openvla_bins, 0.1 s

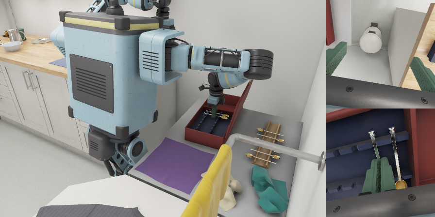R 266 33 1293, 3 86 50, 47 -46 75, 4. L 1 -361 1339, 3 86 50, -83 -26 49, 110. Base. Camera 750, -2 -86 -50

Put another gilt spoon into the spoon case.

128 128 128 129 128 128 9 128 128 128 128 128 128 255 128 128 128
